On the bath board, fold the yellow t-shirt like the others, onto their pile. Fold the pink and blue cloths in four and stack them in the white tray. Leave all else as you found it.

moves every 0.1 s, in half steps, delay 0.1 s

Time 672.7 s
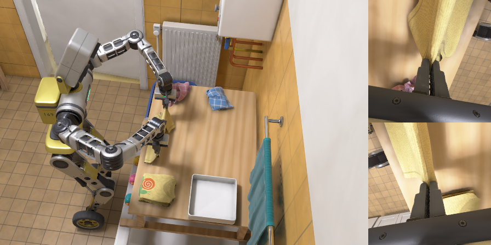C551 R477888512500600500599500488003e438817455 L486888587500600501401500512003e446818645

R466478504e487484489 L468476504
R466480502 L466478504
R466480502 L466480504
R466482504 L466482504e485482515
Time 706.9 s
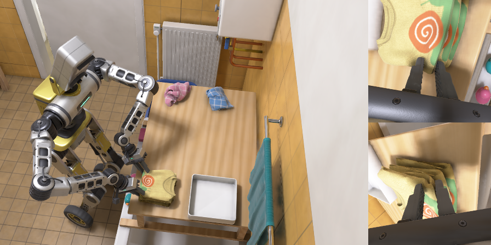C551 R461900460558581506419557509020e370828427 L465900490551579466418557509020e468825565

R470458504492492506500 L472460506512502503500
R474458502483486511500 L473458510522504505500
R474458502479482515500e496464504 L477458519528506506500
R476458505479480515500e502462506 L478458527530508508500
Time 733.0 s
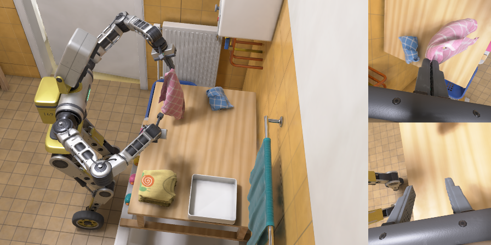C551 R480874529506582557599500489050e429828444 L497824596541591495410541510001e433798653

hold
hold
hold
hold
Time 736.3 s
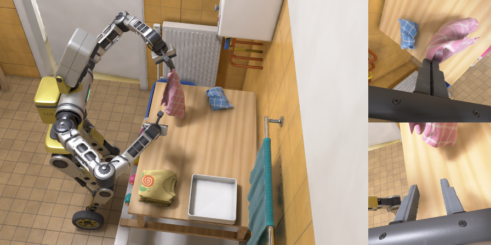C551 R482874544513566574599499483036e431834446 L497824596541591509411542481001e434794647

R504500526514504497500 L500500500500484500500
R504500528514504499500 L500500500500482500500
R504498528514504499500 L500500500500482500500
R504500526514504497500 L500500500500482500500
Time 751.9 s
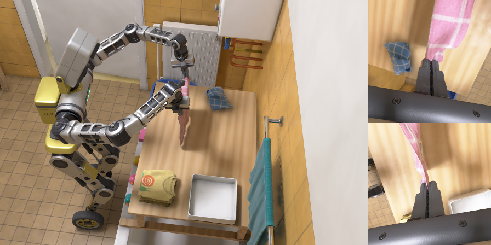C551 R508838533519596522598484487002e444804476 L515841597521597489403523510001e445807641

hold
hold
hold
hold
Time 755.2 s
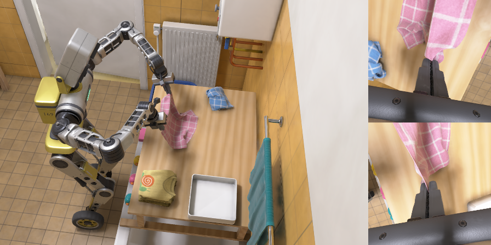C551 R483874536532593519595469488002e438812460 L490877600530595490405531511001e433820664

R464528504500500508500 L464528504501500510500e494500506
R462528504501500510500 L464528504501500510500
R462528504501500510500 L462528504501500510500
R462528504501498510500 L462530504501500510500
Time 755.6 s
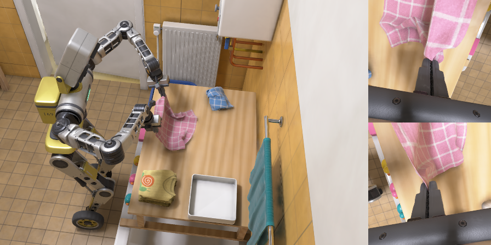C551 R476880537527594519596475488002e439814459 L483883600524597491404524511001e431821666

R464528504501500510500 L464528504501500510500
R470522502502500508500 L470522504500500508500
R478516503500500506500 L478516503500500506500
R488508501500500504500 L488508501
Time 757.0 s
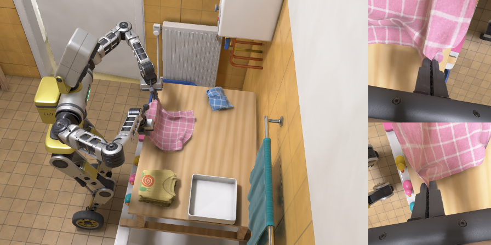C551 R466888538522595520597480488002e440817459 L473891601518598491403519512001e429824668

R472534504499498490500 L478530505499500488500
R472536502499500488500 L478532503499500490500
R472538502499500488500 L480532503499500490500
R474536502501500488500 L482532501499500488500
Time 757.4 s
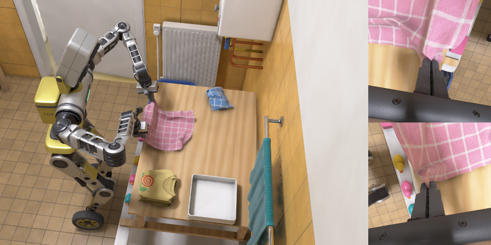C551 R460896539530593519595471489002e441819460 L469897602526596490404527511001e425828672

R474536502501500490500 L482532501499500488500
R474538502499500490500 L484532501499500488500
R476538503499500488500 L488532501499500488500
R476538503499500488500e515534523 L488532501499500488500
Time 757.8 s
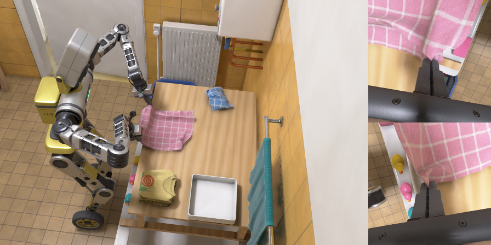C551 R455904539538591519593464490002e444826463 L465904602535593489407536511001e423832673

R476538503499500488500e515536525 L488532501499500488500
R474536502499500486500e517542525 L486534503499500488500e494516502
R476530503499500488500 L488530501501500490500
R480522503499500490500 L490522499501500490500
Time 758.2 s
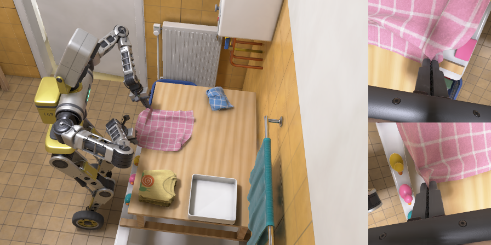C551 R449912540546587517589455490002e447834468 L463912603544589488411545510001e422836674

R488516501 L494514502
hold
L500500500
hold
hold
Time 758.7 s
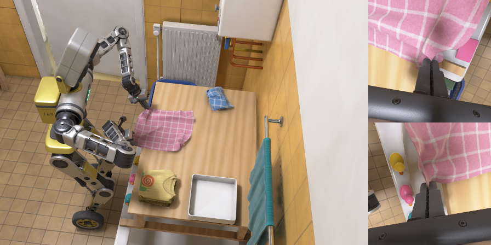C551 R448913540548586517588453490002e448837470 L462913603545589488412546510001e421837674

R500500500500500500522 L500500500500500498522
hold
hold
hold
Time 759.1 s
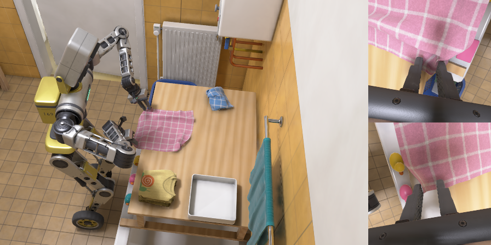C551 R448913540548586517588453490024e448837470 L462913603546588488412547510023e421837674

hold
hold
hold
hold
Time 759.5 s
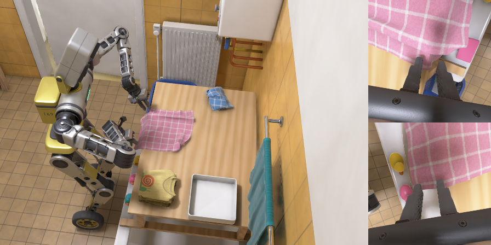C551 R448913540548586517588453490024e448837470 L462913603546588488412547510023e421837674

hold
hold
hold
R494488500 L492490502500500502500
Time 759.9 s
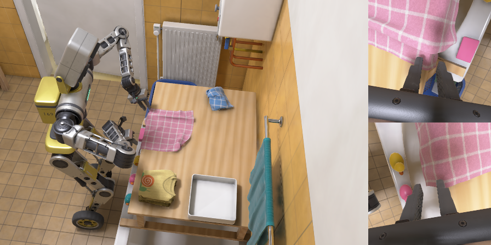C551 R448913540548586517588453490024e448837470 L462913603546588488412547510023e421837674

R486476499500500502500 L486478501500500504500
R484464501500500504500 L482464501500500506500
R488458501502500508500 L484458501500500508500
R496454500501500514500 L492454502501500514500
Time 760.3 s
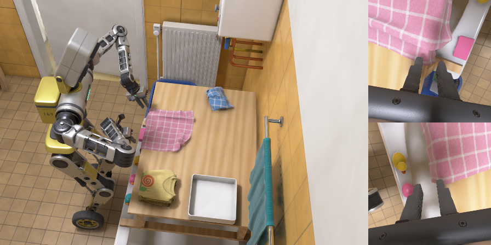C551 R445906540545588518589456490024e447833469 L459906603542590488410543510023e418834676

R504454498501500522500e484442471 L498454502501500522500
R516454499502500526500e476444465 L504456500502500526500
R524456499505500524500e474452466 L508458498503500524500
R524466497503500520500 L510466497503500520500
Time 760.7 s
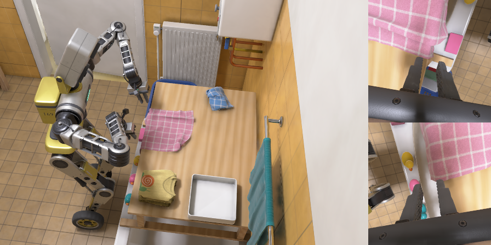C551 R448896540530594519595472489024e443822462 L459897603526596490404527511023e420828675

R522476497501500514500 L508474498501500516500
R512488499502500508500 L504488500
R504496500
R500500500
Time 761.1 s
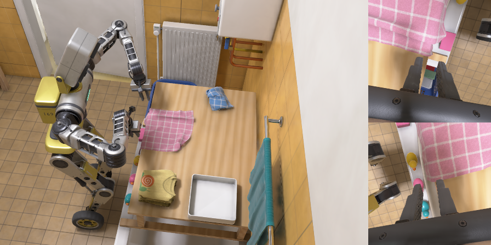C551 R451893540523595521597479489024e441819459 L460893603519598490403520511023e422826674

hold
hold
hold
R514502499496500504520 L512502499502500502520
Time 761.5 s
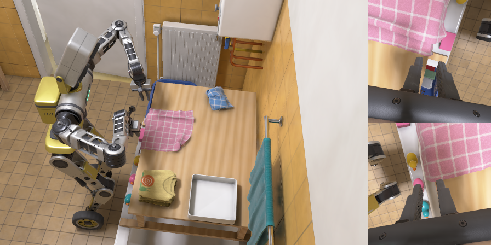C551 R451893540523595520597479489024e441819460 L460893603519598490403520511023e422826674

R532504496492502506500 L528504500504500504500
R551510493490502507500 L544510499504500506500
R558516493487502511500 L552514499506500508500e540494470
R560520494485502513500 L554520497505500510500e544494465
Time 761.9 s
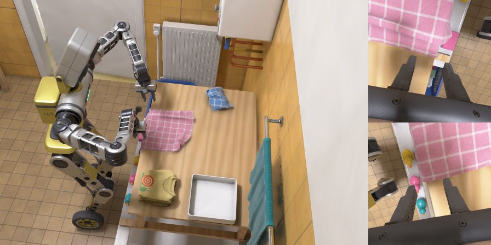C551 R462895538516598512598485489044e443819463 L470896603514599494402515511043e428826669

R558524493483502511500 L554524497505500510500
R554528493483502511500 L552528497506498508500
R553532493485502511500 L550530497508498508500
R553536493489502511500 L550534495505500510500
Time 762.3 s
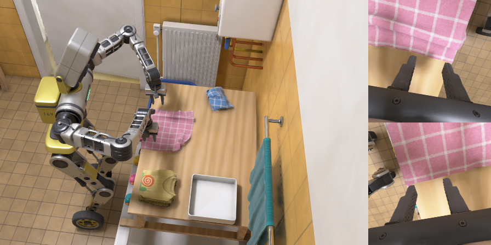C551 R472901537508600501599492489044e447822471 L480901602508600498401508511043e437827661

R550540495495502512500 L548540495503500510500
R538548496499500510500 L536548496502500508500
R524552497500500508500 L522552497500500508500
R510548499 L510546499500500504500
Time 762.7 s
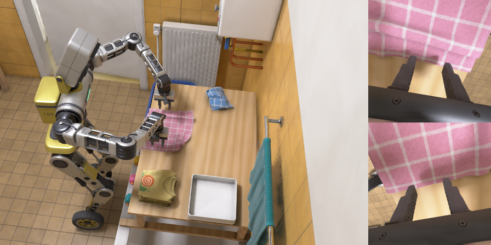C551 R480911536500600499599500489044e450830476 L488911601500600500401500511043e444832653

R504536500 L504536500
R500520500 L500520502
hold
hold
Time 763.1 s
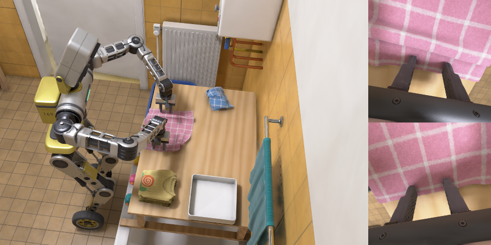C551 R481916536500600499599500489044e451833477 L488916601500600500401500511043e444835652

L500500500
hold
R500502500 L500502500
R500506500 L500504500
R500508500 L500506500
R500508500
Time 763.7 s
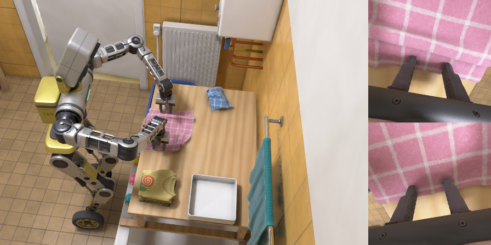C551 R481917536500600499599500489044e451833477 L488916601500600500401500511043e444835652

R500508500 L500502500
L500504500
hold
L500506500
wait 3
R500508500500500500492 L500506500500500500492
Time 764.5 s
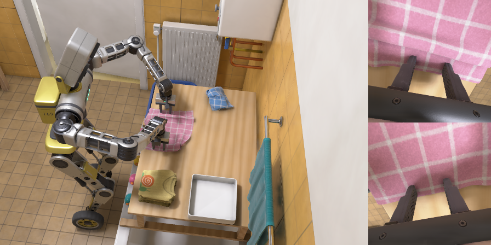C551 R481917536500600499599500489044e451833477 L488917601500600500401500511043e444835652

hold
R500506500500500500492 L500506500500500500492
hold
R500508500500500500492 L500506500500500500492
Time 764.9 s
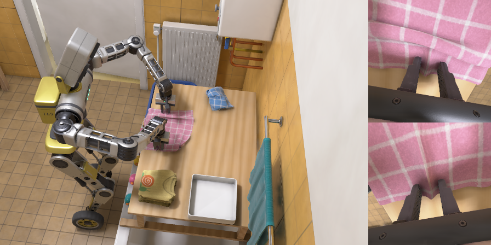C551 R481917536500600499599500489028e451833477 L488917601500600500401500511028e444835652

hold
R500506498500500500492 L500506502500500500492
hold
R500508498500500500495 L500506502500500500495
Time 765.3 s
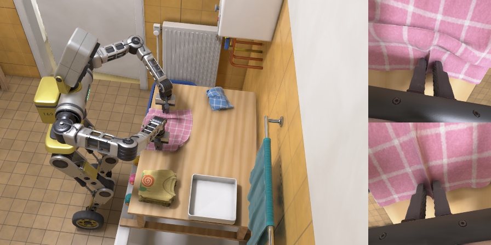C551 R481917536500600500599500489013e451833477 L488917601500600500401500511012e444835652

hold
R500508500500500500497 L500506500500500502497
hold
R500506498500500502497
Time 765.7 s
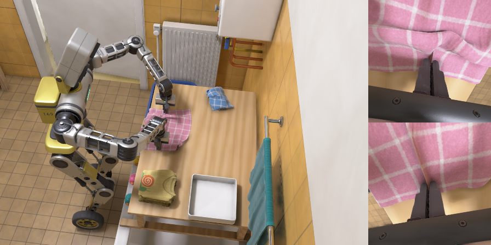C551 R481917536500600500599499489002e450833477 L488917601500600500401500511002e444835652

hold
R500508500 L500506500500500500497
hold
hold
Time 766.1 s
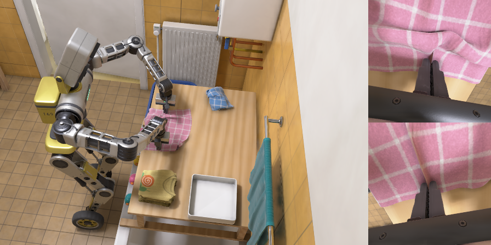C551 R481917536500600500599500489002e450834477 L488917601500600500401500511002e444835652

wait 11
R498498498 L500498502
R498488496 L502488506
R500470494 L502472506
R502458494 L502458506
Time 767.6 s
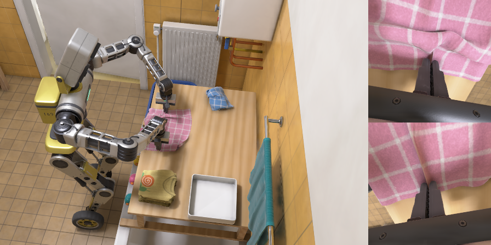C551 R481912535500600500599500489002e450832476 L488913602500600500401500511002e444834653

R502456492 L504456504
R502458492 L506456504
R503458490498500498500 L504458502
R503456490500500496500 L504456498500502498500
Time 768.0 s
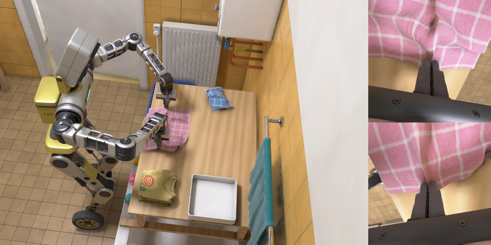C551 R481904533500600500599500489002e449827473 L489904603500600500401500511002e443830654

R503456488500500496500 L504458496500502496500
R505458486 L506456496500500496500
R509458487498500498500 L508458494500498496500
R509458487498500496500 L510458493500500496500
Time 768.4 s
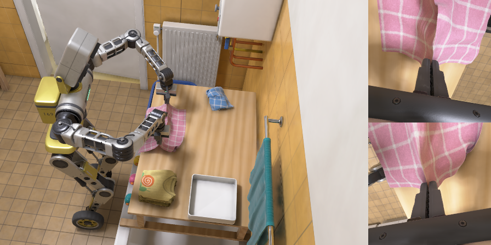C551 R482895531503600499599497489002e447822470 L490895602503600500401503511002e442826655

R509458485 L509458490500500496500
R509460483500500496500 L511458491500500496500
R511462483500500496500 L511462491500500496500
R511462483498500496500 L513464491498500496500
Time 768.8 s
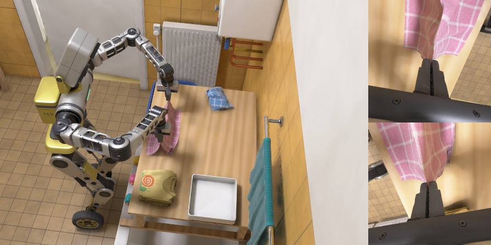C551 R484886527506600499599494489002e445818467 L493886600506600500401506512002e442822654

R515462483498500494500 L515464489498500494500
R517464481498500492500 L517464487500500492500
R519464479498500492500 L521464483500500492500e505480486
R523464477500500492500e487480489 L523464481498500492500e507478484
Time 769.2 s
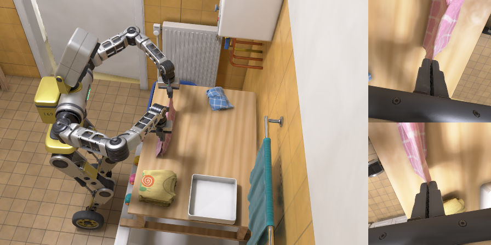C551 R488878523511599498599489489002e442815464 L496878597510599499401510512002e443819652

R527466478501500490500 L527464480499500490500
R529468478499500490500 L529468476499500490500
R529474476499500490500 L531472476499500490500
R531480476499500490500 L531480476499500490500
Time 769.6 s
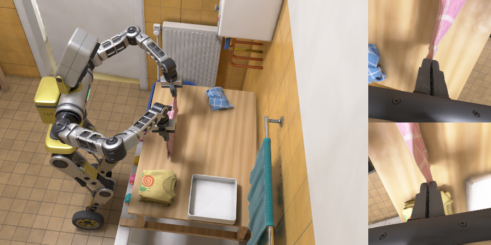C551 R494871518518598498598482489002e440812462 L502871592517598498402517511002e445816647

R533486476499500490500 L533486476499500490500
R536490474499500488500 L535492476499500488500
R538496474499500488500 L536496474499500488500
R538498474499500488500 L538498474499500488500
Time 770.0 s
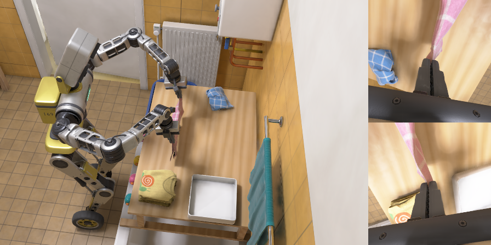C551 R501869512525597497596474489002e439812460 L509869587525597497404525511002e448815642

R533500480499500490500 L533498480499500490500
R523500485498500492500 L525500485498500492500
R512500493 L512500493500500494500
hold
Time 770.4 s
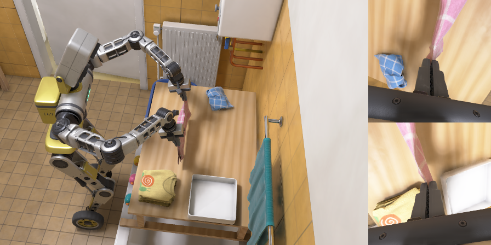C551 R506869509531595496594469489002e439813460 L515869583531595497405531511002e449816638

hold
hold
hold
hold
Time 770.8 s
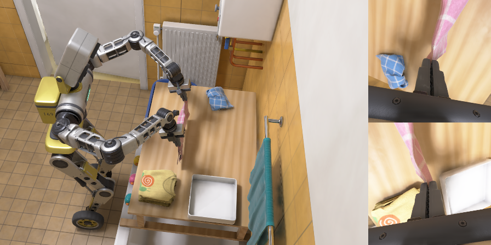C551 R506869509531595496594469489002e439813460 L515869583531595497406531511002e449816638

hold
hold
hold
hold
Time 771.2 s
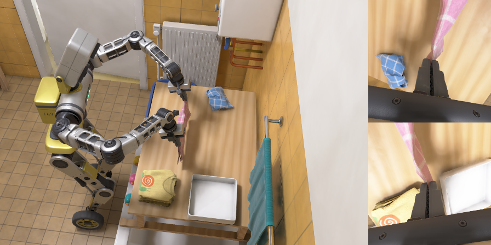C551 R506869509531595496594469489002e439813460 L515869583531595497406531511002e449816638

hold
hold
hold
hold
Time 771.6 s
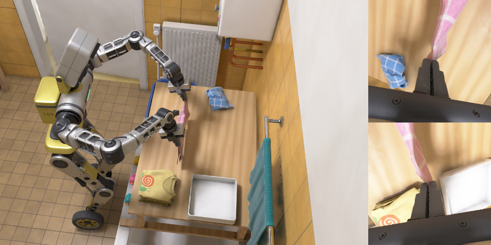C551 R506869509531595496594469489002e439813460 L515869583531595497406531511002e449816638

hold
R510506499500500494500 L510504499498500496500
R518512499501500490500 L518512497498500492500
R520522499499500486500 L520522497499500486500
